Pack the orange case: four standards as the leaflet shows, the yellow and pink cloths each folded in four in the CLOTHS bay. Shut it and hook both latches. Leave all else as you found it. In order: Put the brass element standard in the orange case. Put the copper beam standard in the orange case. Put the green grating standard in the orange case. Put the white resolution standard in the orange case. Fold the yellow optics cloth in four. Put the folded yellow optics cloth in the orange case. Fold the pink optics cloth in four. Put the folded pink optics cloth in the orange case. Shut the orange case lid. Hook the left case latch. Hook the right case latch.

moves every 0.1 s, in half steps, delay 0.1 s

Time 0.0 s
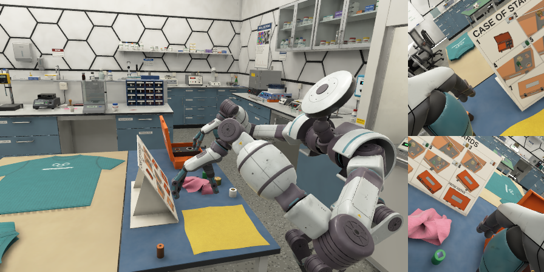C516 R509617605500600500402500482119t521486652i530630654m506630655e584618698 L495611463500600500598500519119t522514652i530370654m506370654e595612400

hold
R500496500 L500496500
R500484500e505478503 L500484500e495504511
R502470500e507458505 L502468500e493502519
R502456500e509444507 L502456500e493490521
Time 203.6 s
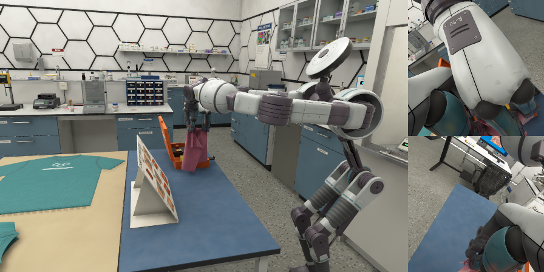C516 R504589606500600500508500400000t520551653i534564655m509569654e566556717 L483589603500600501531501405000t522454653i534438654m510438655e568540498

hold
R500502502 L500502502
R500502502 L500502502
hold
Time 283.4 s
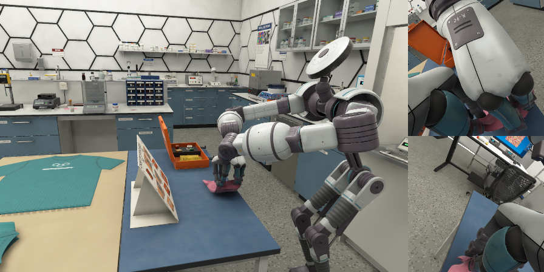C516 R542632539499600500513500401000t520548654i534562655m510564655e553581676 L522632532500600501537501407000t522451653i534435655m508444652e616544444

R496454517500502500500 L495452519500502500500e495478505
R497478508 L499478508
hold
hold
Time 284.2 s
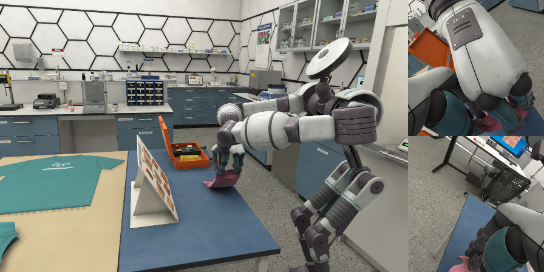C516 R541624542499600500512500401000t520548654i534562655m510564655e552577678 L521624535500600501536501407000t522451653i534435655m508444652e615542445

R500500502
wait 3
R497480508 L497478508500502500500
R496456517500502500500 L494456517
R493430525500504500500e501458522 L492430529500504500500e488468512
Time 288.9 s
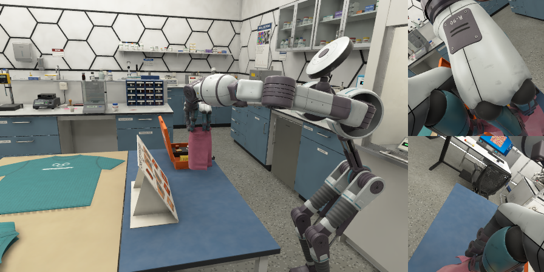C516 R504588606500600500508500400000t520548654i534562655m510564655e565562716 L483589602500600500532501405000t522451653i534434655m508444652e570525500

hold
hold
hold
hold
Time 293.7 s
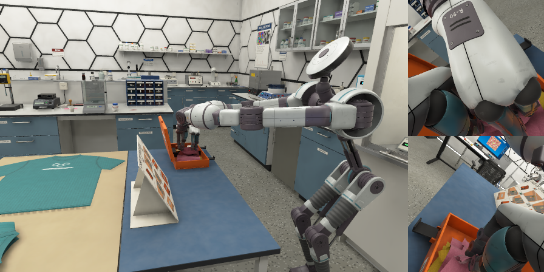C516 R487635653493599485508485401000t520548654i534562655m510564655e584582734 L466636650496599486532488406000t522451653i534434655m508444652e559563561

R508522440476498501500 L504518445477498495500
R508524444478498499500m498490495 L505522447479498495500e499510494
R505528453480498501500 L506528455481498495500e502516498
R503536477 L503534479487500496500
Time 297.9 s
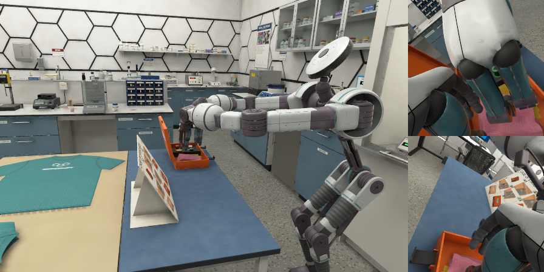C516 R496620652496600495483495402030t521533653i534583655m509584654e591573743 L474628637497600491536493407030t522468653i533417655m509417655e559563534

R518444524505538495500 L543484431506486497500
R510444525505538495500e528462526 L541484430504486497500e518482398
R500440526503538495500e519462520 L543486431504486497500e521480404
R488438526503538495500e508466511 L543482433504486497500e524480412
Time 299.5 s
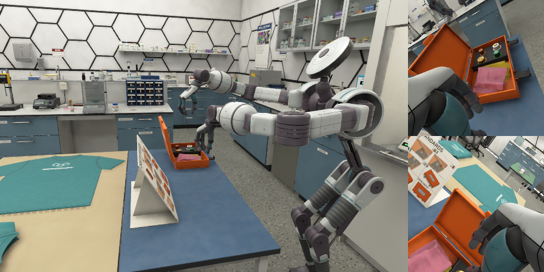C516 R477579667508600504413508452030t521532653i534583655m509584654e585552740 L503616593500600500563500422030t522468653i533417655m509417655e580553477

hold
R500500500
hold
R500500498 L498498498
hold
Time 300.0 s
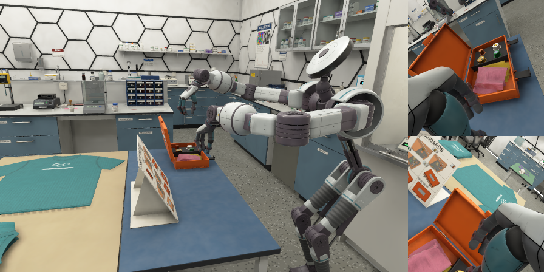C516 R477579667507600504413508452030t521532653i534583655m509584654e585552740 L503617593500600500563500422030t522468653i533417655m509417655e580554477

hold
hold
R479500495503506495500t500497500i500504500m500503500
R456500488505514489500t500495500i500505500m500505500
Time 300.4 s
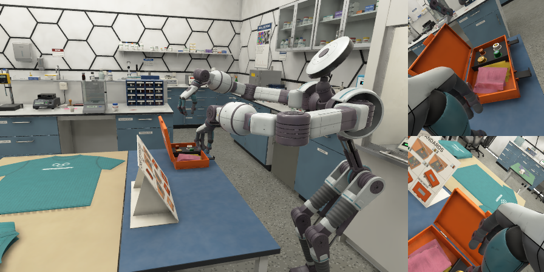C516 R476579667508600504412509453032t521532653i534584655m509584654e584552739 L503616593500600500563500422030t522468653i533417655m509417655e580554477

R430500480506520483500
R414502478508524483500e419472411
R404502475508522483500i500501500e416468395 L500502498
R402498478508520487500e421472386
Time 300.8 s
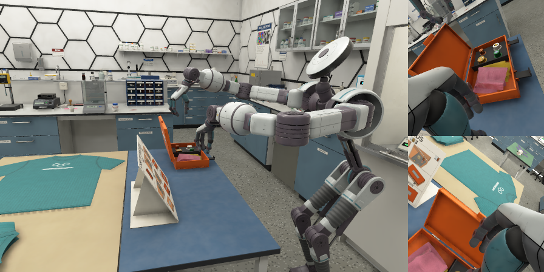C516 R460579663522597506408522467040t521528653i534588655m509588654e569548721 L503617593500600499563499422030t522468653i533417655m509417655e580554477

R404496475507516489500e424470375
R406502477505512493500e431472372
R408508479504508497500
R414510480
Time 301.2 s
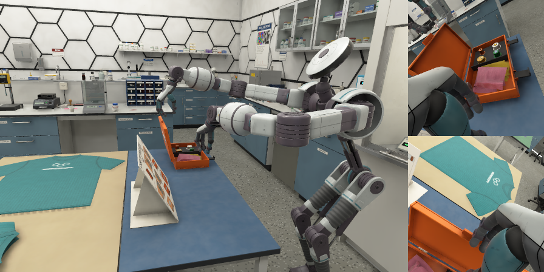C516 R441579658529596506408529476040t521527653i534588655m509589654e555542695 L503616593500600500563500422030t522468653i533417655m509417655e580554477

R437530485
R462546489
R484552498
R492544503
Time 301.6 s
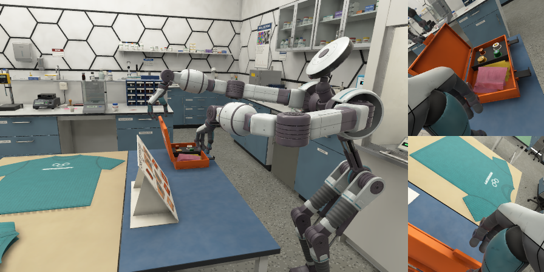C516 R433585655529596507407529476040t521527653i534588655m509589654e551542680 L503616593500600500563500422030t522468653i533417655m509417655e580554477

R498526502
hold
hold
hold
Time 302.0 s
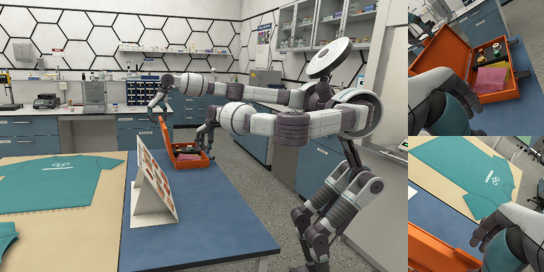C516 R432590655528596507407529476040t521527653i534588655m509589654e551545681 L503616593500600500563500422030t522468653i533417655m509417655e580554477

R513496504499500506500i500501500
R525494509498500512500t500496500i500504500m500504500
R543492518495500519500t500493500i500507500m500507500e549520632
R553490517493500523500t500490500i500510500m500510500
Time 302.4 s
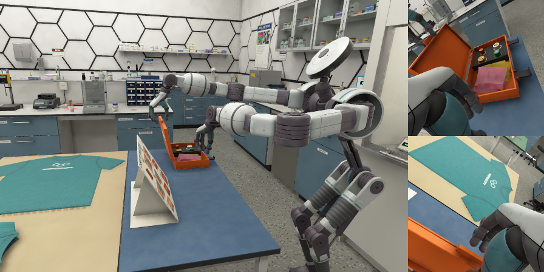C516 R435589656522597507406523476045t521526653i534591655m509591654e553547690 L503617593500600500563500422030t522468653i533417655m509417655e580554477

R563490517492500527500t500489500i500511500m500511500
R573494514490500532500t500489500i500511500m500511500
R579498517489500534500t500489500i500512500m500512500
R581504519489500536500t500489500i499514499m500513500e600528623
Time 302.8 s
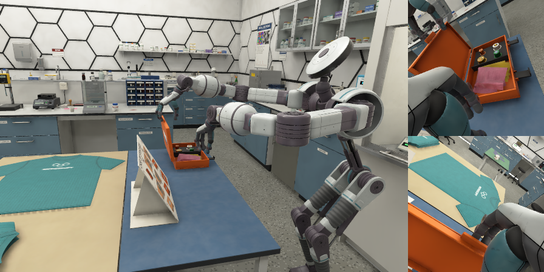C516 R449588660498600501403498476076t521511653i534607655m509608654e571554725 L503616593500600500563500422030t522468653i533417655m509417655e580554477

R582510521489500536500t501488500i499515499m500515499
R581514519489498536500t501490500i499513499m499513499
R577520519489498534500i500505500m499509499
R575526518491500534500t500498500i500499500m499504500
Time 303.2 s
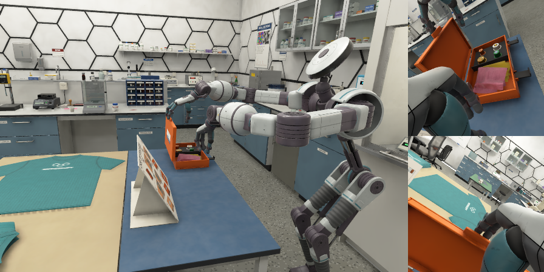C516 R462590663475597495406475476105t522499653i533624654m509624654e587559741 L503616593500600500563500422030t522468653i533417655m509417655e580554477

R573532518491500536500i501495501m500497501
R571538516491500536500i500495501m501493501
R567542517491500534500i500496501
R561544516491498534500i500497500
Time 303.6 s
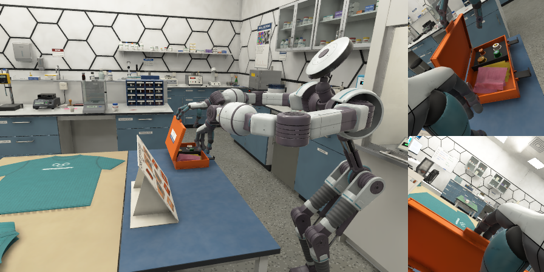C516 R476596666452587489415451479102t521498653i534620655m509621654e607565755 L503616593500600500563500422030t522468653i533417655m509417655e580554477

R557550514492498531500i500497500e575522530
R555558514494500527500i500499500m500499500e566522523
R550566511495500523500i500501500e553522517
R542578510
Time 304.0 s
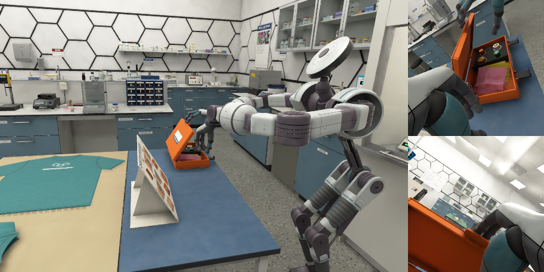C516 R489607669434573484429432482100t521498653i533618655m509619655e625571763 L503616593500600500563500422030t522468653i533417655m509417655e580554477

R529580508499500504500
R519578507
R515574506
R511562505
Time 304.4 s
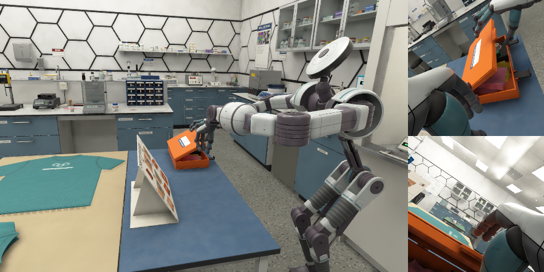C516 R494622671432572483430430482100t521497653i534618655m509618655e628576763 L503616593500600500563500422030t522468653i533417655m509417655e580554477

R506550501
R502536502
R502530500
R500520500t500502500
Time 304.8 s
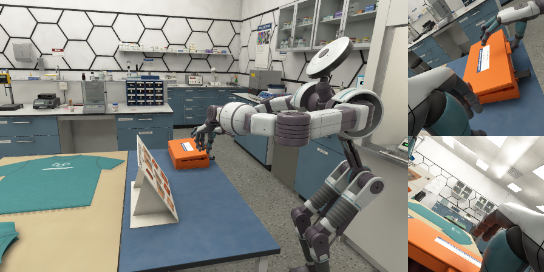C516 R495630671432572483430430482101t522496653i534618655m509618655e629580763 L503616593500600500563500422030t522468653i533417655m509417655e580554477

R500516500
R500510500
R500510500
R498508500t500503501
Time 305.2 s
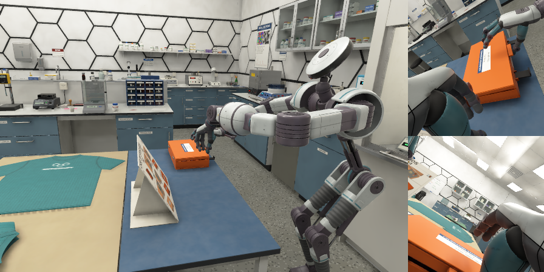C516 R495633671433572483430431482101t521497653i534618655m509618655e629581762 L503616593500600500563500422030t522468653i533417655m509417655e580554477

R498508500
R498506500
R500506500e496496499
R500508500
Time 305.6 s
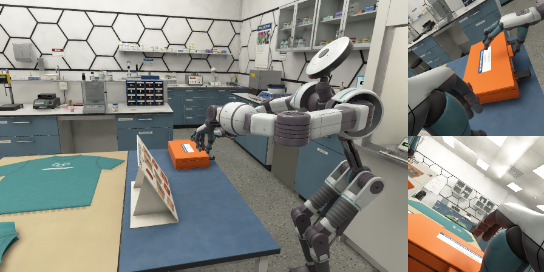C516 R495635671433572484430431482100t521497653i534618655m509618655e628581762 L503616593500600500563500422030t522468653i533417655m509417655e580554477

R498506500t500503500
hold
Rt500501500
R500500500
hold
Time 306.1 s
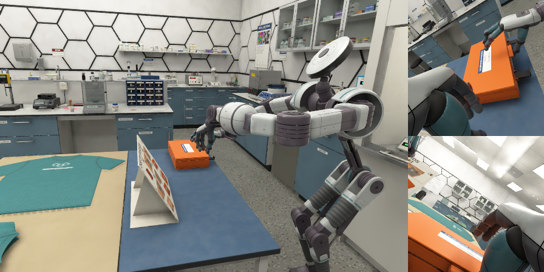C516 R495635671433572484430431482099t522499653i534618655m509618655e628581762 L503616593500600500563500422030t522468653i533417655m509417655e580554477

R506502499t499500500 L495500507t500498500i500502500m500503500
R522502499501500496500 L484502529t500495500i500505500m500505500
R540504494501500494500t500499500 L472506557500502500500
R555506486 L459508583500504500500t500498500i500501500m500501500e454504577
R560508469500498498500 L451510596t500501500i501500500m500501500e449504594
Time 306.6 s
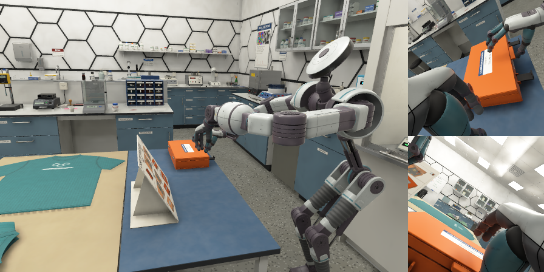C516 R499636671434573484429432482099t521499653i534618655m509618655e630579763 L500617598500600500563500422022t522464653i533421655m509421655e576554482

R552508454 L448510600500502500500i501500500e452506600
R542508441500500498500 L448512600500504500500t500494499i499504499m500504499e455510607
R535508434 L446512601t501487497i499507499m499506498e461512609
R531508433 L446510601500502502500t500501500i500499500m500499500e467512610
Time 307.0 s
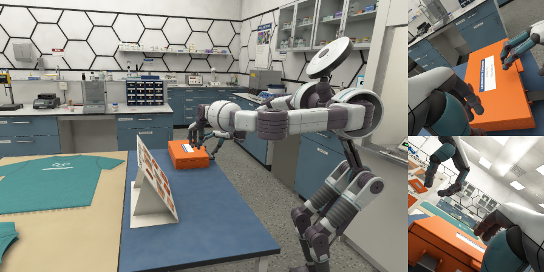C516 R510637662435574484428433482100t521498653i534618655m509618655e631580763 L489619618501600499560499420021t522463653i534422654m509423654e566556502

R521514432 L448512600500502502500t499504501i500497501e473516611
R505514437 L448508600501504504500i500497501e476514618
R475520451 L448510600e483516624
R453514470 L446514601500504502500e492516630
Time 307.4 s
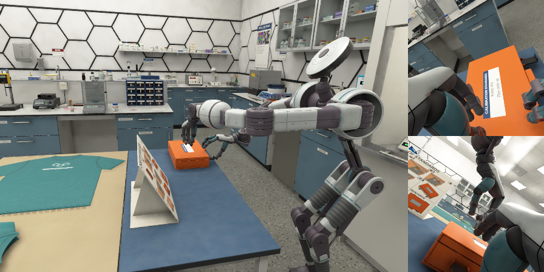C516 R514640648435574484428433482100t521498653i534618655m509618655e624591757 L477621640501600499558499419020t521462653i533422655m509422654e558560532

R458486486 L447520598e498520640
R469456492 L452530590500502502500e505524637
R473438494 L467544563e512530601
R473446494t500502500 L481552535501500504500e511532563
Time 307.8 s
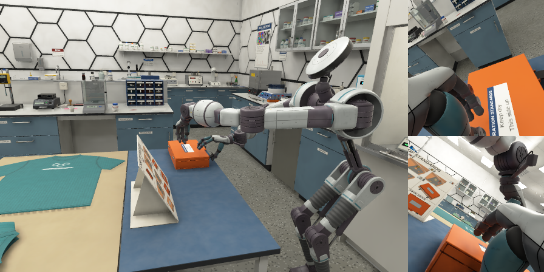C516 R507638645435574484428433482101t521497653i534618655m509618655e620592755 L467625657502600499557498418020t521462653i533422655m509422654e558563554

R475462493 L490546512e506526527
R477478493 L494534503
R479494495 L498526500
R477498495t501507501 L500518500
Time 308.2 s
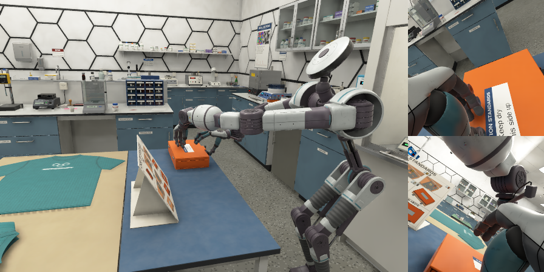C516 R501630643436575484427434482106t521491652i534618655m509618655e616590754 L465635662501600500556499417020t521462653i533422655m509422654e560569564

R477502495t501511502 L500512500
R475506495t501512502
R473506496t501515502
R475508497t502517503 Lt502500501
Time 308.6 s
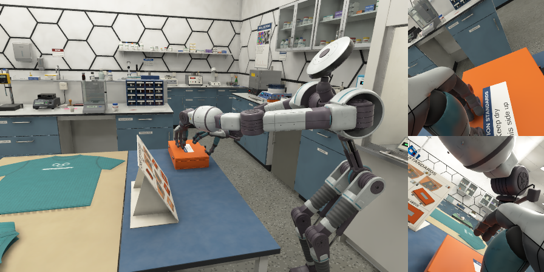C516 R500629643437576484427435481109t521489651i534618655m509618655e614590753 L465635662500600500556500417020t520462653i533422655m509422654e560569564

R478508499t502519503 Li501499500
R480508499t501521503 Lt503501501
Rt501523503
Rt501525503
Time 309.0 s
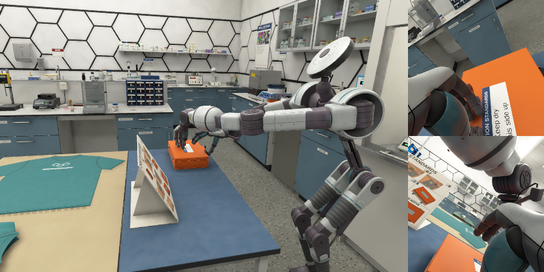C516 R499630642438577484426436481109t521489652i534618655m509618655e613590753 L465635662500600499556500417019t520461653i534422655m509422654e560569564

R486506502t501526503 L496514499t503502500i499500500
R505506505t501527502e513502506 L496516499
R524506515499504508500t500527502e524496513 Lt504503500
R539506533499514508500t500525502e533496518 L498518498t503502501
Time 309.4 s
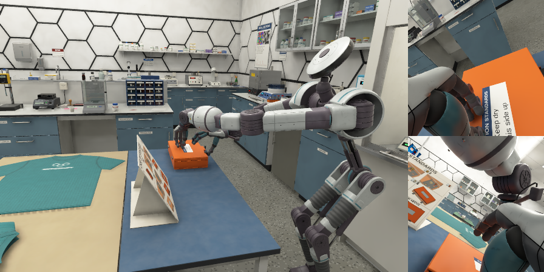C516 R501630643437576484426435481100t523498653i534618655m509618655e615590754 L465635662500600499556500417019t521462653i533422655m509422654e560569564

R542510553499524506500t499517501 L500520498t503502501
R538518569498532502500t499503500
R528518581500530500500t499485499 L498520500
R513518591500522500500t499481499 Li501500500
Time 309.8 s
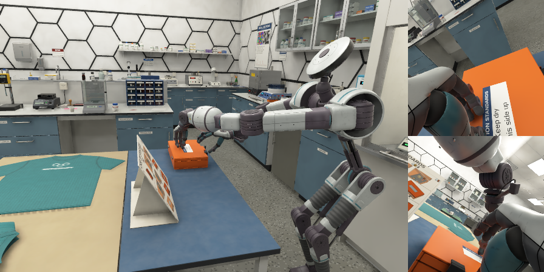C516 R508632652433574493426433492080t522518654i534618655m509618655e621589757 L465635662500600500556500417019t522461653i533422655m509422654e560569564

R498516597t500485499 Lt502503501
R490518598502504500500e543444530
R488516599t500497500
R486514599
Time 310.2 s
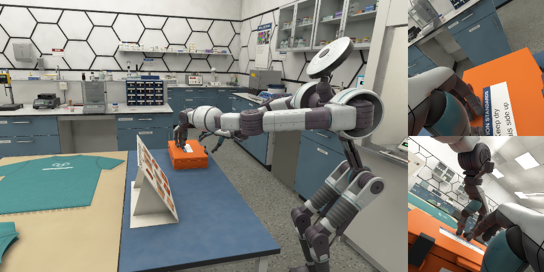C516 R508635674433574500426433499099t521499653i534618655m509618655e631579764 L464635662500600499556499417019t522462653i534422654m509422654e560569565

R486516599 Lt502503501
R485516597
R481518592
R459524570
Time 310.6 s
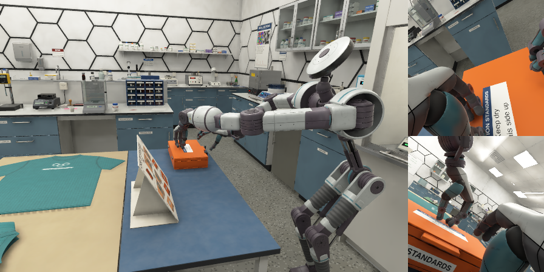C516 R506637691433574500426433499100t521498654i534618655m509618655e637572767 L464635662500600499556499417019t522462653i534422654m509422654e560569565

R442522545 Li499500500
R441500514
R449468499 Lt502504502
R456444492t501506501 Li500499500
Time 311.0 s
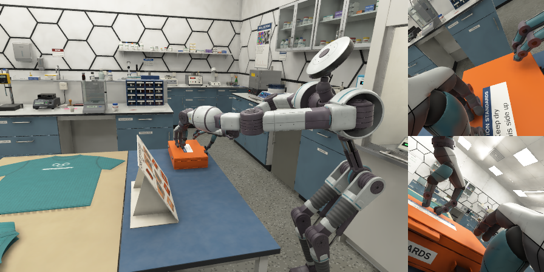C516 R497640701434575500425434499106t521492652i534618655m509618655e636573766 L464635662500600499556499417020t521462653i533422654m509422654e560569565

R458444492t502513502
R467464493t501507501e483496496 Lt503504501
R473480494
R475492495
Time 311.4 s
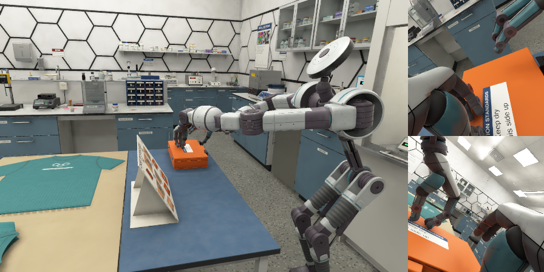C516 R489630699433575500425433499100t521498653i534618655m509618655e632573765 L464635662500600499556499417020t522462654i533421654m509422654e560569565

R477502495 Li500501500
R475506495t502508501
R475508495t502510502
R477510497t503513502 Lt503505501
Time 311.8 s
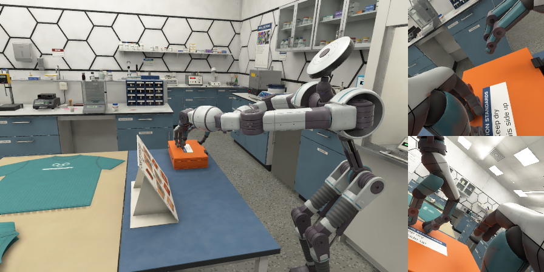C516 R486629698434575500425434499106t519491652i534618655m509618655e630574764 L465635662500600499556499417019t521462653i533422654m509422654e560569565

R477510497t504515502
Rt505517503
R480510499t506518503 Lt504505501
Rt507520503
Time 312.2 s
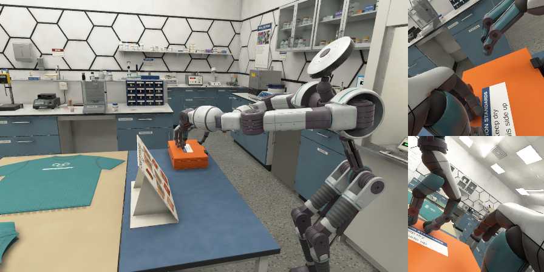C516 R486629698436576500424436499108t518490652i534618655m509618655e630575764 L465635662500600499556499417020t520462653i533422654m509422654e560569565

R480510499t507521503
Rt508523503 L494506501500500500500
Rt508524503
Rt509525503
Rt509526503 Lt498498499
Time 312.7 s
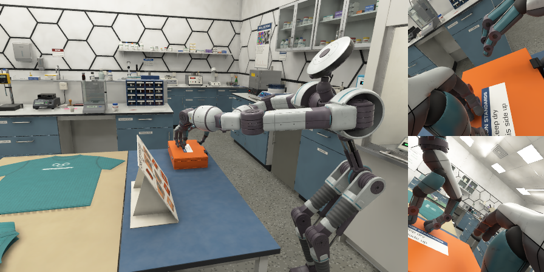C516 R485630698436577500423436499106t519492652i534618655m509618655e629574764 L465635663500600499556499417023t524466654i533422654m509422654e560569565

Rt509526503 Lt498497499
Rt510527503 L496504499t498497499
Rt510527502 Lt498497499
Rt510527502
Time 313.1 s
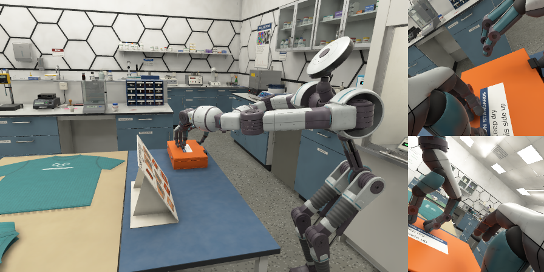C516 R485630698436577500423436498103t519495653i534618655m509618655e629575764 L465635662500600499556499417021t522463653i533422654m509422654e560569564

Rt510526502 Lt500499500
Rt510525502 Lt500501500i500498500m500499500
R499500496 Lt500505500i500495500m500495500
R518498499t510523502 Lt500508500i500492500m500492500
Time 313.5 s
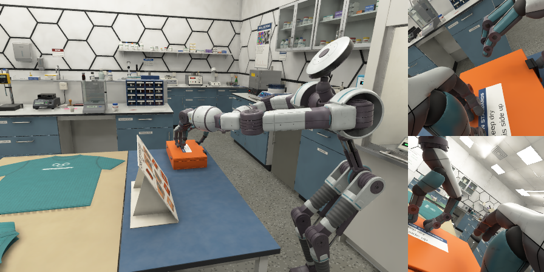C516 R484630699435576500424435498098t520500653i534618655m509618655e630575764 L464635663500600499556499417021t521463653i533421654m509421654e560569564

R541490506t510520501 L500496498t500512500i500489500m500490500
R562480511t508515500 L502484498502500500500t500515500i500486500m500489500
R575462516t503505500 L507460491t500514500i500486500m500489500
R577444517t494485499 L514436482500498500500t500509500i500492500m500491500
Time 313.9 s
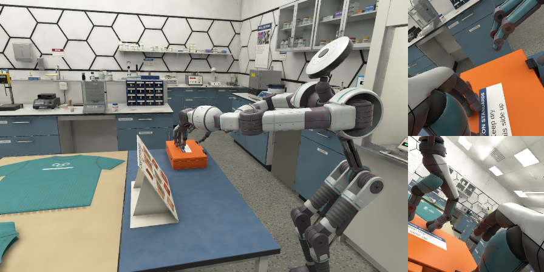C516 R491628700434575500425434499079t530519655i534618655m509618655e635570766 L464634662500600499556500417044t521474653i533409654m509410654e560568563

R573434516t492480499 L527430460500492500500t500503500m500495500
R566436513t493482499 L541446434500486498500e489452382
R554446509t496490499 L552468412500482498500e495456363
R539458507 L558478407502482498500e505460362
